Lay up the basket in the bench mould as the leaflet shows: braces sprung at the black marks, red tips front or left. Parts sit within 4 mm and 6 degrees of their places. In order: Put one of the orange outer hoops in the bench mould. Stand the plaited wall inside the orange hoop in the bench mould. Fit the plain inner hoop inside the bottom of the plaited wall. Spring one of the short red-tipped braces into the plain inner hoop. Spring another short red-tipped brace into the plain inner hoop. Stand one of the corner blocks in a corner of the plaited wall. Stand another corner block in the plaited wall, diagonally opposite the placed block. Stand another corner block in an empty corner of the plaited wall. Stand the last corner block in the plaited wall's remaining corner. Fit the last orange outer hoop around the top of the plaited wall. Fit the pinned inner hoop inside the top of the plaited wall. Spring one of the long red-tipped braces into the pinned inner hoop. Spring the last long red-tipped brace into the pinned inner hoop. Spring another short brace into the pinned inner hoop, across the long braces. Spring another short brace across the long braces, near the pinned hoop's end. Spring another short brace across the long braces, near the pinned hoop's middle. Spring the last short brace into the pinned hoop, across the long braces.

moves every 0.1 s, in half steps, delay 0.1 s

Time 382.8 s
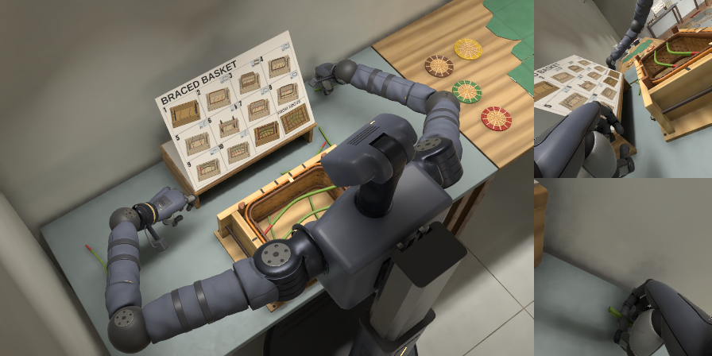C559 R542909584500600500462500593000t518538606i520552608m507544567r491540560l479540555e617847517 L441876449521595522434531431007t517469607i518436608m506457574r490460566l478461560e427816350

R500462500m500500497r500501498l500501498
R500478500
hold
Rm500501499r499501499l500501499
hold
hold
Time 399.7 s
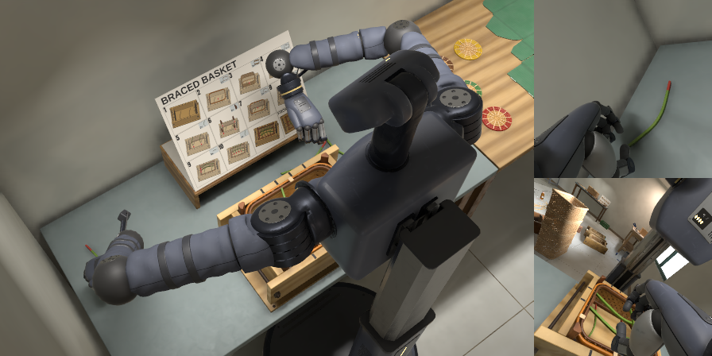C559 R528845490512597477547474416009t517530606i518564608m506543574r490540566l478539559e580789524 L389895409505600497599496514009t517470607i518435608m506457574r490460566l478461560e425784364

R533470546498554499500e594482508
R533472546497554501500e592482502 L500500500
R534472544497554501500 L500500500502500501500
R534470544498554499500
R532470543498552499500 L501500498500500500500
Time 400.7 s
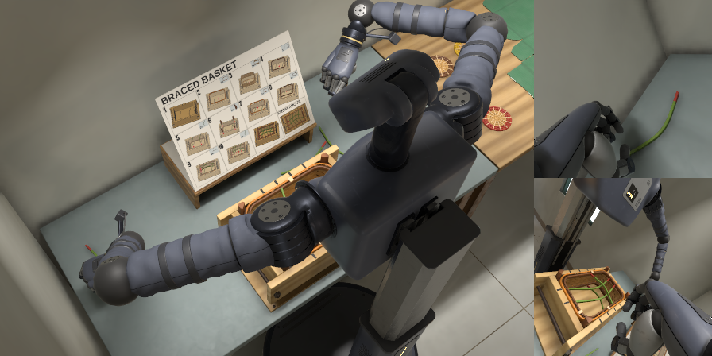C559 R544830514486596475454471416009t517530606i518564608m506543574r490540566l478539559e628778521 L387894409500600500598500519009t517470607i518435608m506457574r490460566l478461560e425785364

R532472543499554502500
R533472541499552502500
R533470541500552500500
R532472540500554500500
R532472540499554502500
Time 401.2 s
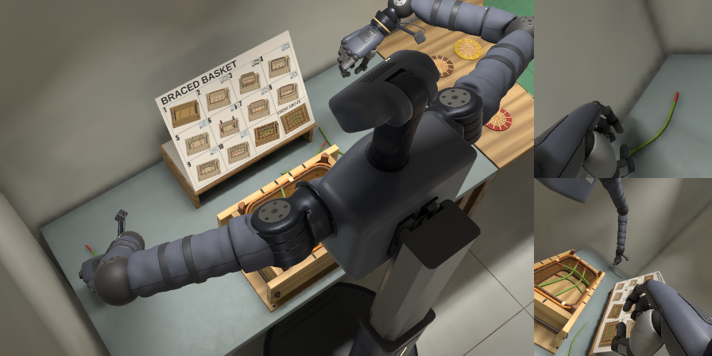C559 R552822526475595484419470449009t517530606i518564608m506543574r490540566l478539559e646771510 L387894409500600500598500519009t517470607i518435608m506457574r490460566l478461560e425785364

R530472539499550502500
R526476535501544503500
R515486521502526501500
R505496508500510500500
R499500502
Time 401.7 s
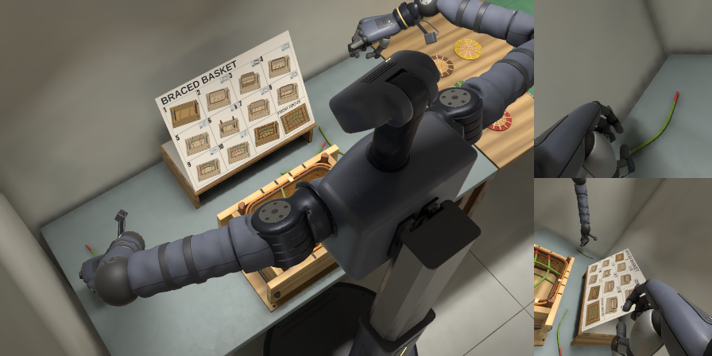C559 R558816535470595494407469481009t517530606i518564608m506543574r490540566l478539559e657766500 L387894409500600500598500519009t517470607i518435608m506457574r490460566l478461560e425785364

hold
hold
hold
hold
R501500498
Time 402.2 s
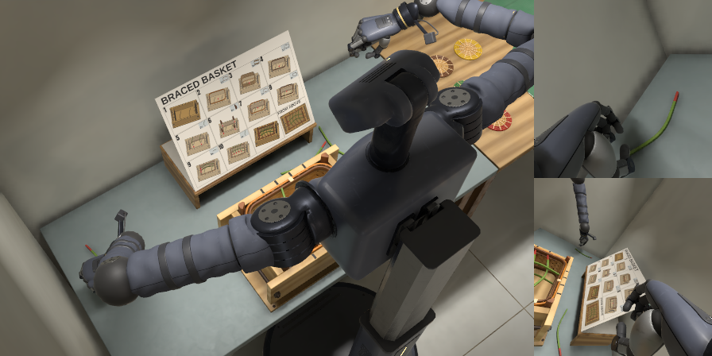C559 R558816535470595494407469481009t517530606i518564608m506543574r490540566l478539559e657765500 L387894409500600500598500519009t517470607i518435608m506457574r490460566l478461560e425785364

hold
hold
L499528497
L499556497
L498568499
L499564502500502500500
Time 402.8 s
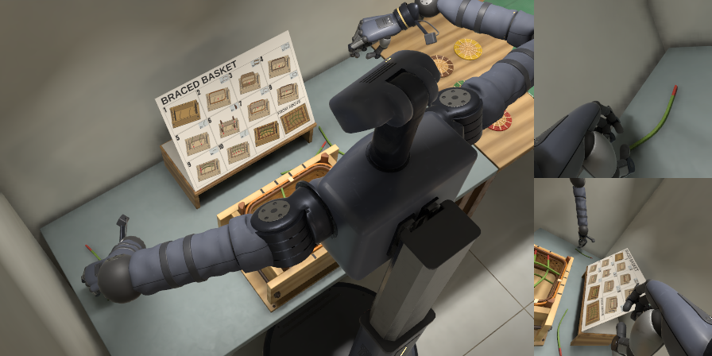C559 R558816534470595494407469481009t517530606i518564608m506543574r490540566l478539559e658765500 L387902409500600500598500519009t517470607i518435608m506457574r490460566l478461560e426789366

L500552500e509534531
L501538498e507524527
L500518500e504514516
L500506500e502506504
hold
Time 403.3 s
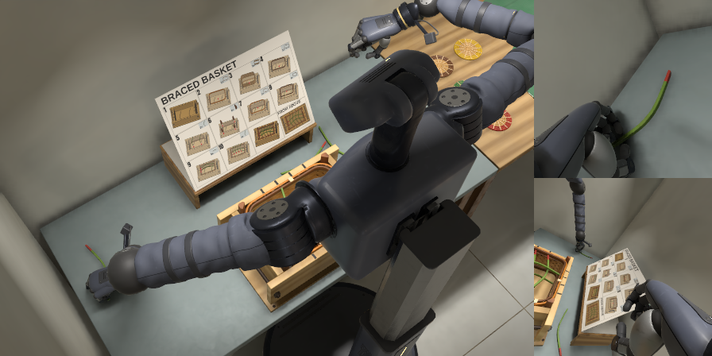C559 R558816535470595494407469481009t517530606i518564608m506543574r490540566l478539559e658765500 L387913409500600500598500518009t517470607i518435608m506457574r490460566l478461560e428797374

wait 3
Lt500495500i500505500
hold
Li500505500
Li501505500
Li501505500
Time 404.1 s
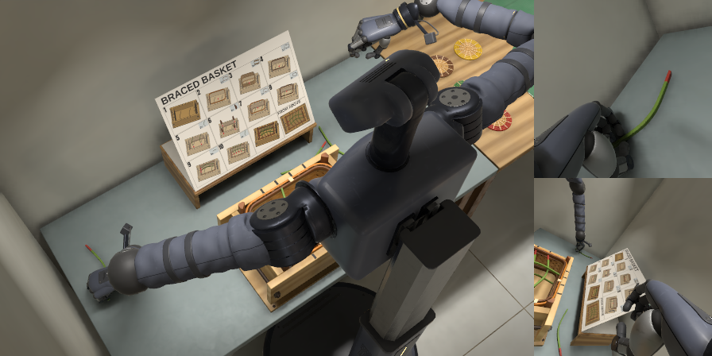C559 R558816535470595494407469481009t517530606i518564608m506543574r490540566l478539559e658765500 L387913409500600500598500518002t517466607i518440608m506457574r490460566l478461560e428797373

Lt500499500i501505500
Lt500498500i500505500
Lt500497500i500505500
Lt500501499i500501499
Lt501494496i501506495m500500499r500500499l501499499
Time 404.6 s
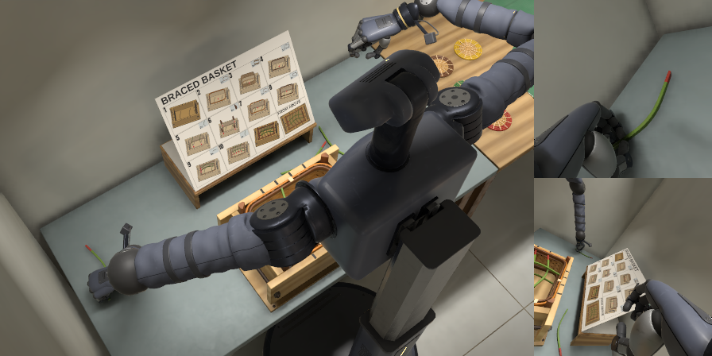C559 R558816535470595494407469481009t517530606i518564608m506543574r490540566l478539559e658765500 L387912409500600500598500518000t517464607i519446609m506457574r490460566l478461560e428797373

Lt502487492i503512491m500500497r500500497l501500497
Lt503483489i504516489
L500494500m500500497r500500497l501500497
L502486501t503482489i504516489m500500497r500500497l501499497
L500476500m500500497
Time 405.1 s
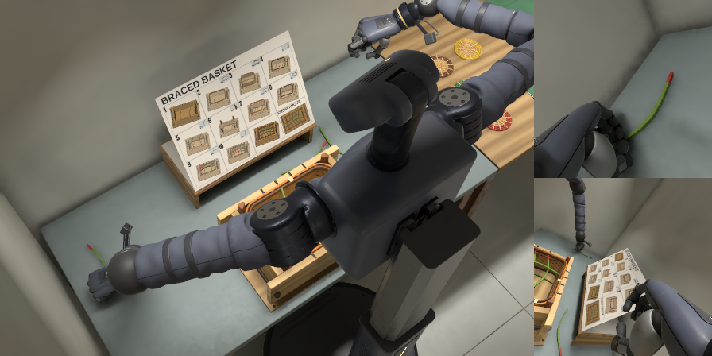C559 R558816535470595494407469481009t517530606i518564608m506543574r490540566l478539559e658765500 L387912409500600500598500518000t517464606i519447608m506457571r490460562l479461556e428796373

L500466500m500500497r500500497l500500498
L500462500m500500497r500499497l500500498
L500462500
L500470500i504517488m500500497r500499498l500499498
L500486500
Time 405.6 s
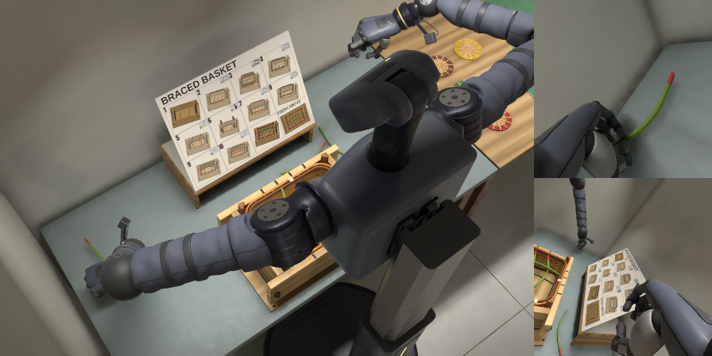C559 R558816535470595494407469481009t517530606i518564608m506543574r490540566l478539559e658765500 L387903409500600500598500518000t517463606i519447608m506457566r490459558l479460553e426791368

hold
Lm500499498r500499499l500499499
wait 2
Lr500499499l501502502
Lm500499500
hold
Ll501502502
hold
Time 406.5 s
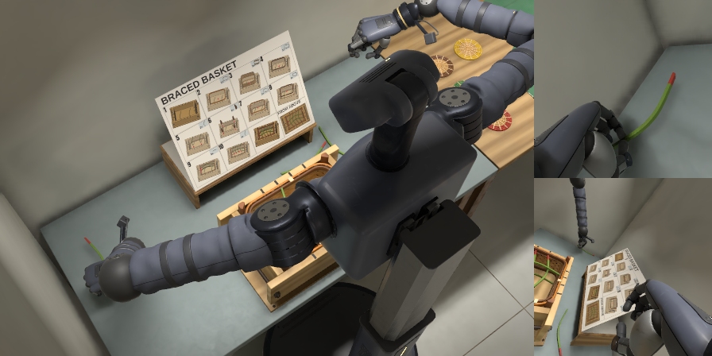C559 R558816535470595494407469481009t517530606i518564608m506543574r490540566l478539559e658765500 L387902409500600500598500518000t517463606i519447608m506455563r490458556l479462554e426789367

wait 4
L513474501500508500500
L530452504500520500500
L551446505499536502500
L568454508499548502500e502460450
L575458508500554500500e505464454
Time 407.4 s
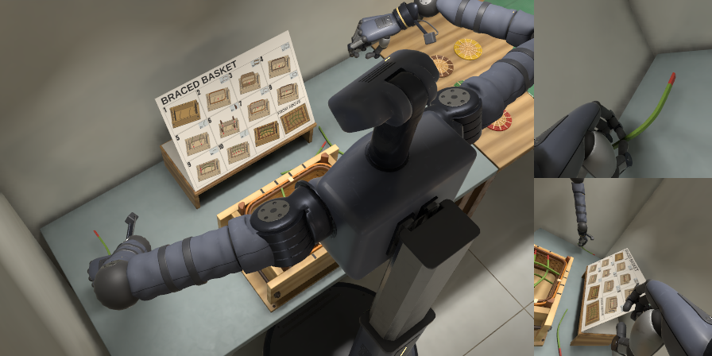C559 R558816535470595494407469481009t517530606i518564608m506543574r490540566l478539559e658765500 L393894410500600500600500503000t517463606i519447608m506455563r490458556l479462554e426784360

L576462509500554500500
L578464510498554499500
L578464510500554500500
L578464510500554500500
L579466509500554500500
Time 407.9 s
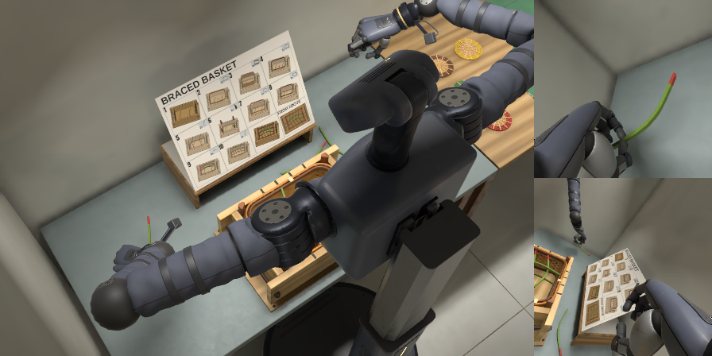C559 R558816535470595494407469481009t517530606i518564608m506543574r490540566l478539559e658765500 L413884413498600499589501455000t517463606i519447608m506455563r490458556l479462554e428776348

L577466512500554500500
L578466515500554500500
L577464516500554500500
L576464518500554500500
L575464520500554500500
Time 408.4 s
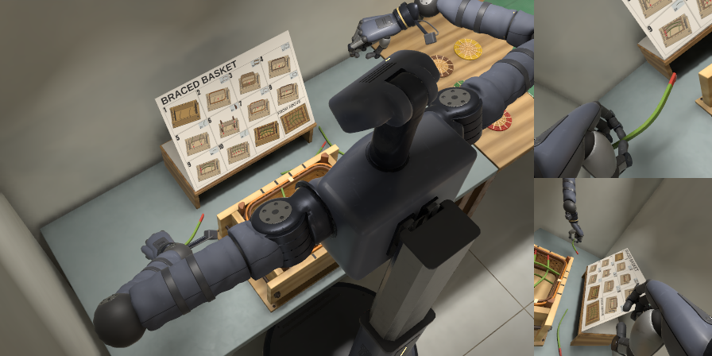C559 R558816535470595494407469481009t517530606i518564608m506543574r490540566l478539559e658765500 L434874416497600499556501417000t517463606i519447608m506455563r490458556l479462554e432772339

L574464524500554500500
L572464528502554501500
L571462529502554501500
L569462533500554500500
L568462535500554500500
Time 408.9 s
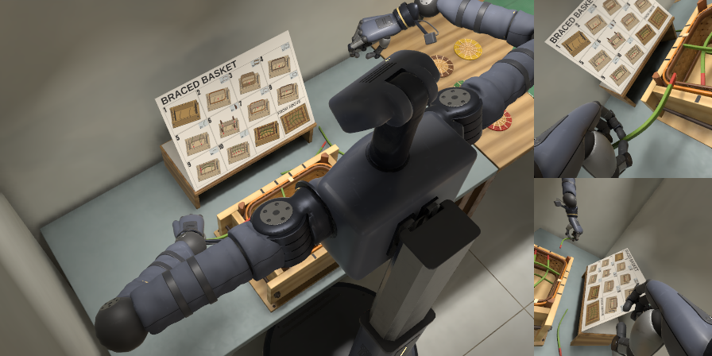C559 R558816535470595494407469481009t517530606i518564608m506543574r490540566l478539559e658765500 L454864423496600501509502400000t517463606i519447608m506455563r490458556l479462554e433770338

L568462539500554500500
L567462541502554501500
L563462543502556501500e471494567
L562464545500556500500e469490582
L561464546500554500500e470488587
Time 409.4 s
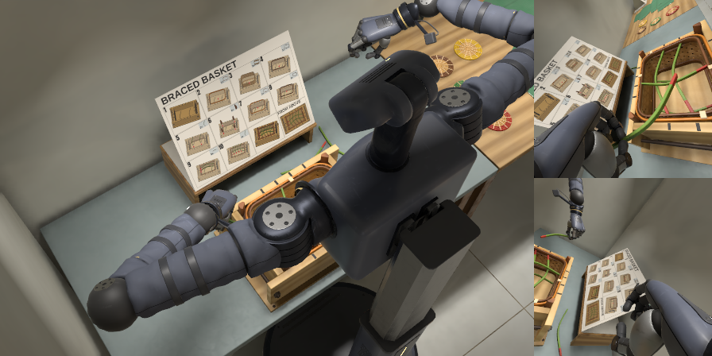C559 R558816534470595494407469481009t517530606i518564608m506543574r490540566l478539559e658765500 L472854434496600504460502409000t517463606i519447608m506455563r490458556l479462554e427770349

L561464546500554500500e476484600
L560462548502554501500
L561464549500554500500
L561468549501554498500
R500500500 L560474548501552498500
